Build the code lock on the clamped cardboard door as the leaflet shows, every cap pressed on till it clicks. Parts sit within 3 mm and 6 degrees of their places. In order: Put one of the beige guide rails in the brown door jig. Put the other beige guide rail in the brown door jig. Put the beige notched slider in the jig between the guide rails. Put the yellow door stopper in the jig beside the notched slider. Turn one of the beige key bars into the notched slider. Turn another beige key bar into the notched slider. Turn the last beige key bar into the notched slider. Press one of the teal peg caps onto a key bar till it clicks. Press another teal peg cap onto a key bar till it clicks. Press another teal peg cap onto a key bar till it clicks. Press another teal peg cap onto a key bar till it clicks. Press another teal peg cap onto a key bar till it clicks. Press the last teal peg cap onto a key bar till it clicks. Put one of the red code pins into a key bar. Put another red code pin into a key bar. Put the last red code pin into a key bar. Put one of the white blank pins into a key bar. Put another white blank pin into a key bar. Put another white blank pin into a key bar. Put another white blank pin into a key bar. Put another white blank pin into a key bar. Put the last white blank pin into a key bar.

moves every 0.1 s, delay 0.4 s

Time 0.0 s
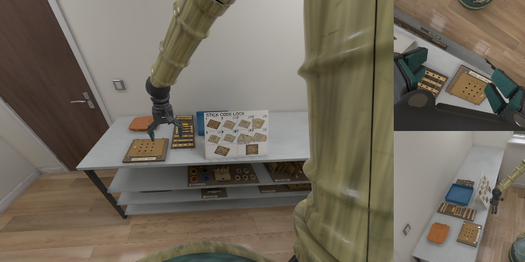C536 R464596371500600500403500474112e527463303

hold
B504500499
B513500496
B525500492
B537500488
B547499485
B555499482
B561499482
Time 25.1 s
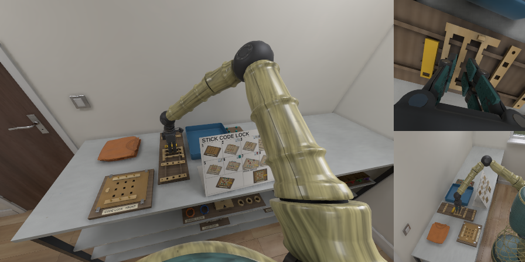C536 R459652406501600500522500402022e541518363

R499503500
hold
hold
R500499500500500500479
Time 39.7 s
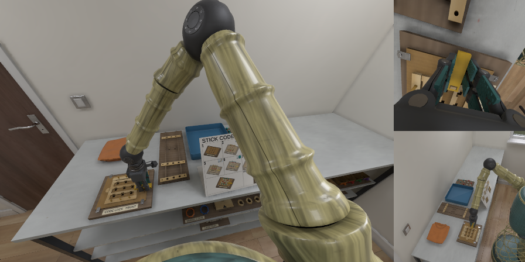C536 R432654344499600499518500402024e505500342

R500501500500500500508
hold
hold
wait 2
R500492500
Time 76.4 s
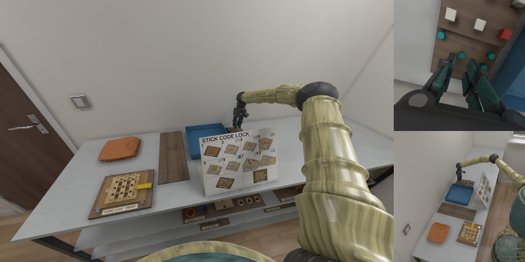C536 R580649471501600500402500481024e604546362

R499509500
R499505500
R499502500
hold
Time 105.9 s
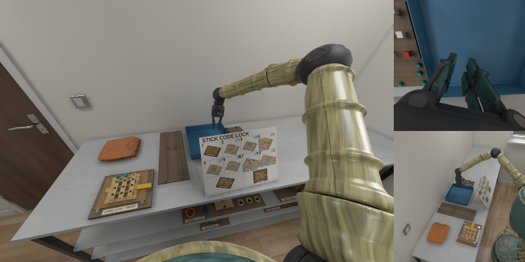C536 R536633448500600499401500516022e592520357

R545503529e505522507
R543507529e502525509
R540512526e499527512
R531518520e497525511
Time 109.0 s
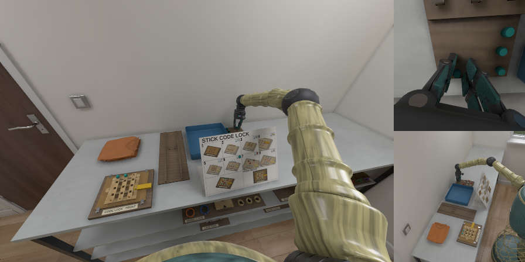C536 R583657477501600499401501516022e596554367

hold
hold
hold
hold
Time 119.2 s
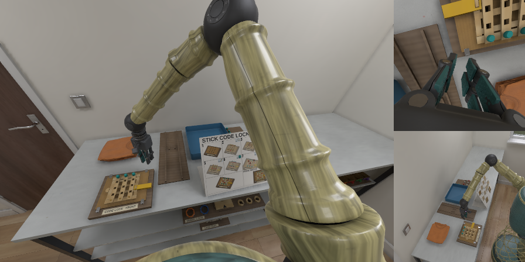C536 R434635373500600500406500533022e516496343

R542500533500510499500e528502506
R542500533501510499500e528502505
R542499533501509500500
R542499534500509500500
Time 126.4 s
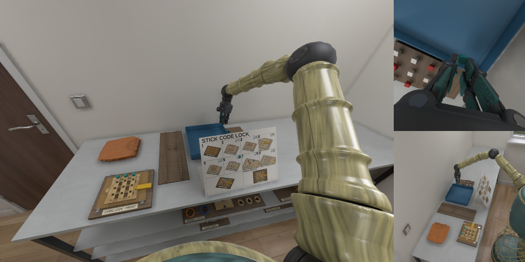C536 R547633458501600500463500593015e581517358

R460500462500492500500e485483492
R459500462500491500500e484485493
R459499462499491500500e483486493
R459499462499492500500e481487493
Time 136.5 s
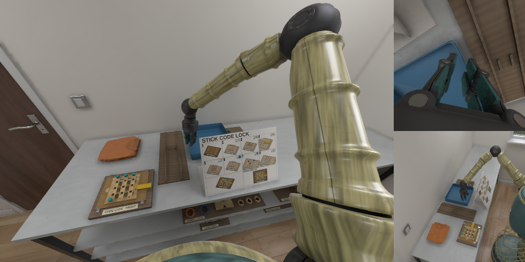C536 R492633406500600499417501555022e568501351

R544500536501506499500e520513503
R543500535500505499500e518515504
R543500536500505499500e517515504
R543499536501506500500e515516505
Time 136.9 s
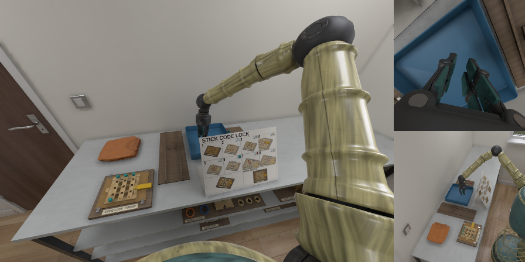C536 R511633422500600499422501563022e580506352

R543500536501506500500e514517505
R543500536501505499500e511518506
R543500536501505499500e509519507
R543502535500505500500
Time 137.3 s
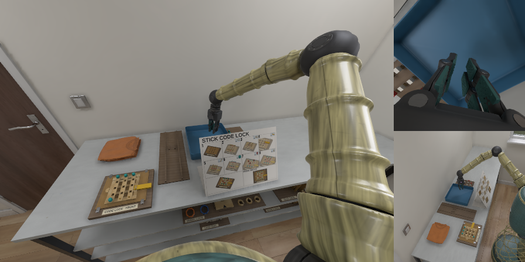C536 R530633438500600499427501569022e588513354

R542506534500505500500
R539512533501505500500
R530518526501504499500e500526511
R521521518501504499500e500524510
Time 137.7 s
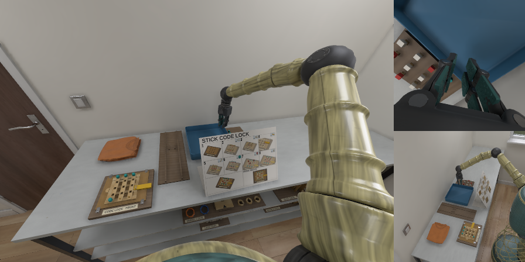C536 R549633453500600499433501574022e594521356

R512520511
R505517505501502500500
R501512502
R500507500
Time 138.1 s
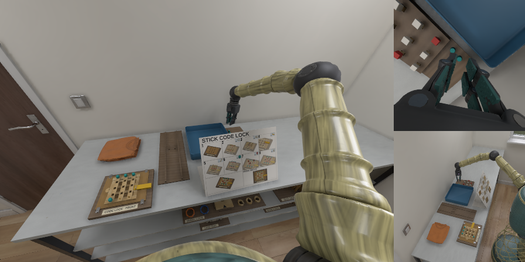C536 R566638467500600498439501579022e595532361

hold
R499500499
hold
hold
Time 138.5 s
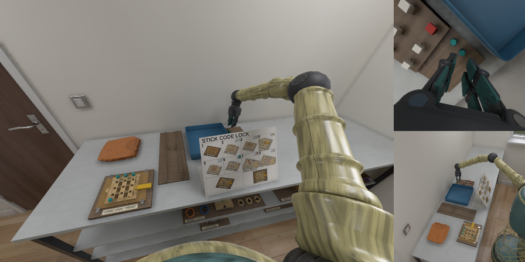C536 R570646470500600499441501581022e594539364

hold
hold
R498499499
hold
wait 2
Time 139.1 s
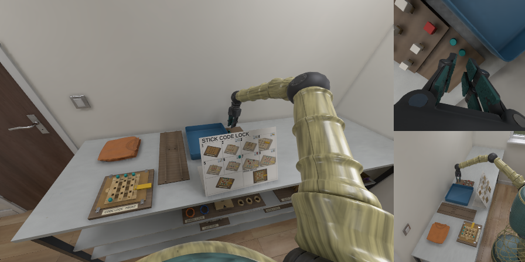C536 R570647470500600499441500581022e594539364

R499503499
R498507499500500499500
R499512500
R499514500
R500515499
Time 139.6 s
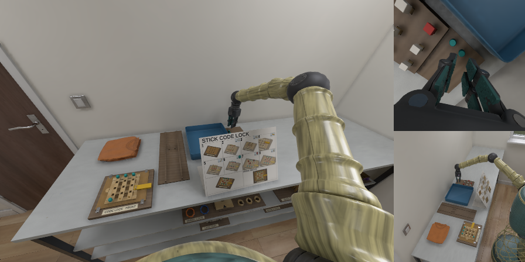C536 R569647470500600499441500581022e594539364

R500514499
R500511499
R499509499
R499506500
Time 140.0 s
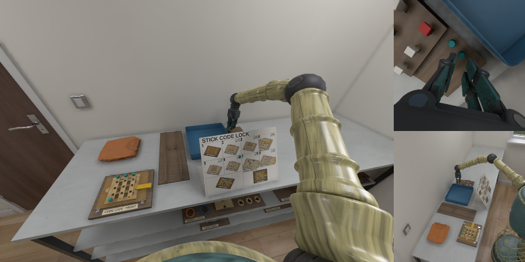C536 R569652470501600499441501581022e593541365

R500503500
hold
R500499499500500500478
R499499499
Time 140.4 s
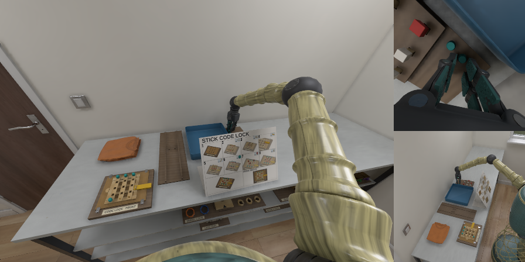C536 R569657470501600499441501581022e592544366

hold
hold
hold
hold
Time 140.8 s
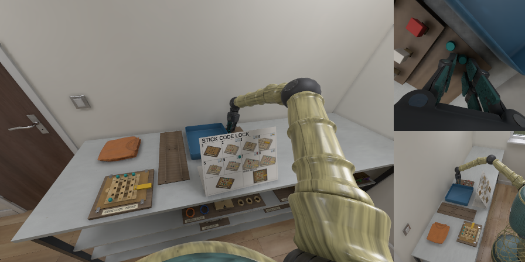C536 R569658470501600499441501581021e592544366

R500491500e505498497
R499481499
R497466497500498500500
R493456494500496500500
R486453489500496500500
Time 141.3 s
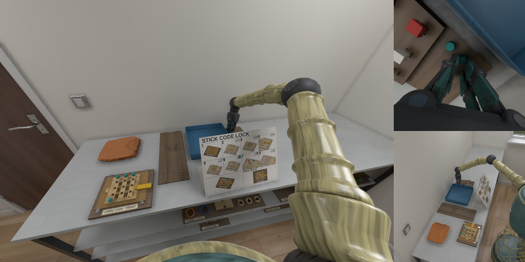C536 R569658470501600499441501581015e592544366

R479460482500496500500e504470487
R471473475499495500500e503473487
R464485469499495500500e499475488
R460494466499495500500e495477490
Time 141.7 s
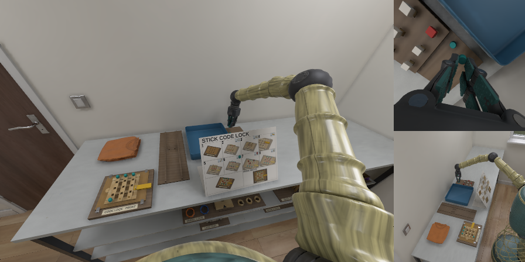C536 R567643468500600500438500579015e594537363

R458497464499495500500e494480492
R458499463499495500500e493482493
R458500463500495500500e490482493
R458500464499494500500e488483494
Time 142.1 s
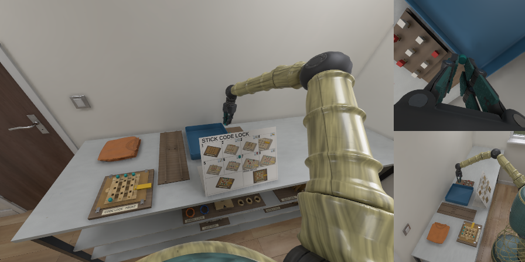C536 R554633457500600500433500574015e595524357

R458499464499494500500e487484495
R458500464499495500500e485485496
R458500464500495501500e484485496
R458499464500494501500e482486496
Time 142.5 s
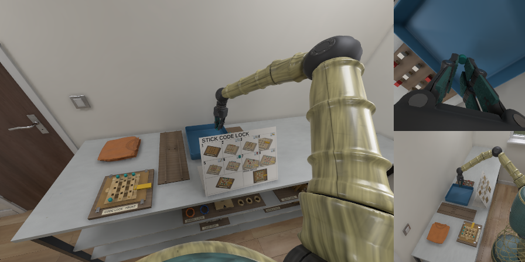C536 R536632441501600500428501569015e591515354

R458499464499494500500e480487497
R458499464499494500500e479488498
R458500464500494500500e478488498
R459500464500495501500e476489497
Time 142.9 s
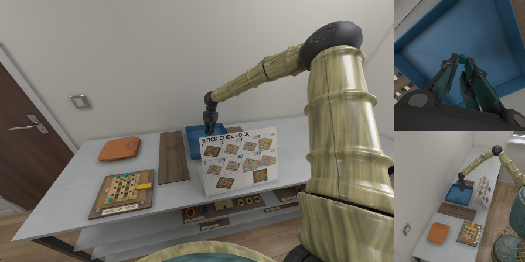C536 R518633426501600500422501563015e584508352

R458500464499495501500e474490497
R458500464499494500500e473491497
R458500464500494500500e472491497
R459499464500494500500e471491497
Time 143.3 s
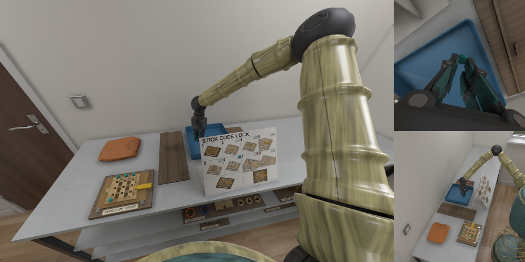C536 R500633410501600500417501555015e575502351

R459499464499494501500e470492497
R458500463499494501500e469494496
R458500464500495500500e468495495
R459500464500495500500e467495495
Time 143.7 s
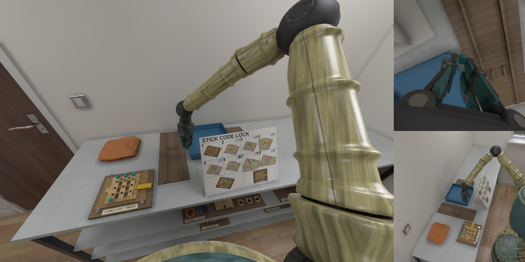C536 R482633395501600500412501548015e562497349

R459500464500494500500e467496495
R458500464499494501500
R458500464499495501500
R459499464500495500500e465498491
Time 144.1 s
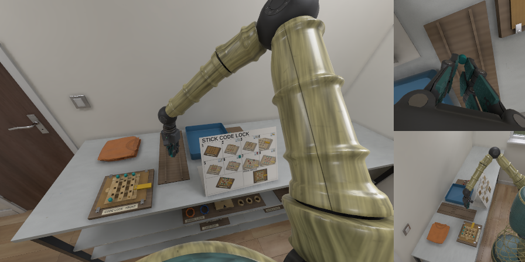C536 R464632379502600500409501541015e548494347

R459499463500495500500e466499491
R459500463499495501500e465501491
R459500464499494501500e465501490
R459500464500495500500e465503490
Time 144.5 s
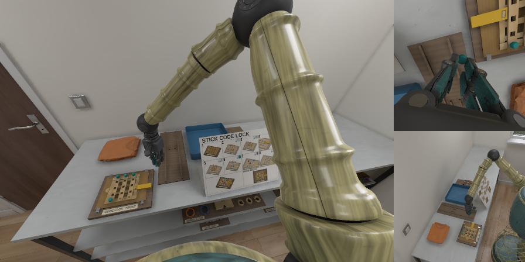C536 R446632364501600500406501533015e532492344

R459501464500495500500e464504489
R461506466500495501500e464507489
R465512470500496501500e465510491
R475520478500496501500
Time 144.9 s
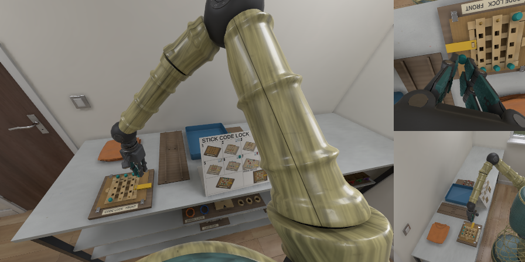C536 R428632348501600500403501525015e516492339

R484524486
R493523493499498501500
R498518498
R500512500
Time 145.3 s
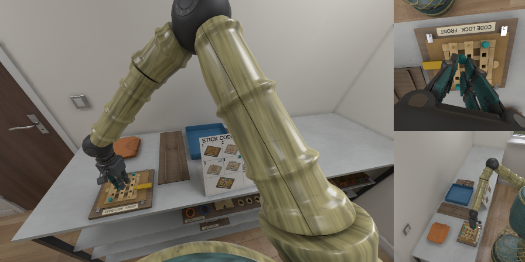C536 R412636334502600500402501518015e500495335

R500507500
R500503500e498502500
Re500502501
hold
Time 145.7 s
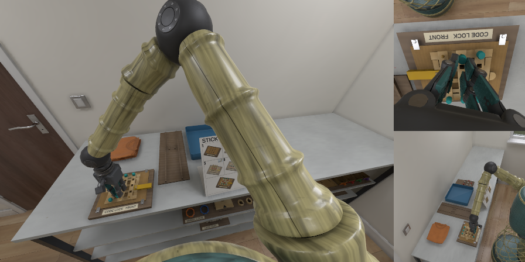C536 R409645332501600499401501516015e492500334

hold
hold
hold
R501500500
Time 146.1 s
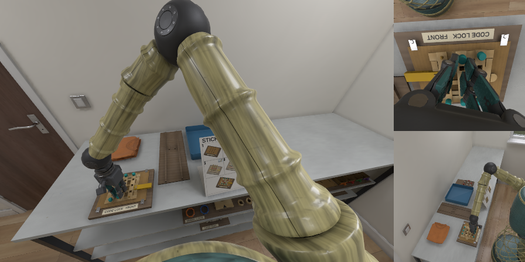C536 R409646332501600500401501516015e491501335

R501501500
hold
R500500500
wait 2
R500501500501500499500
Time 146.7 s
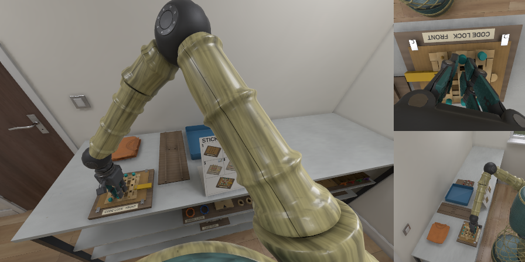C536 R410647332501600500401501516015e491501335

R500502500
R500502500
R500502500
R500502500
R500502499
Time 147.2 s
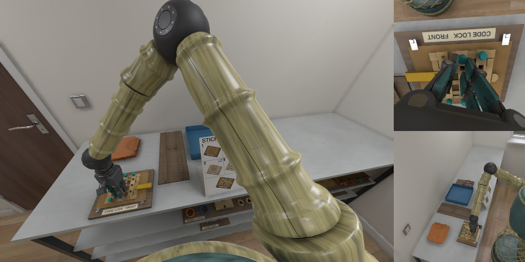C536 R410647332501600500401501516015e491501334

R500503499
R500504500
R500505500
R500505500
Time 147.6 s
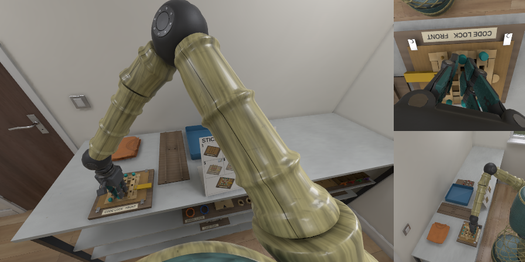C536 R410648332502600500401501516015e490502334

R500505500
R500507500e498504502
R500507500e498504502
hold
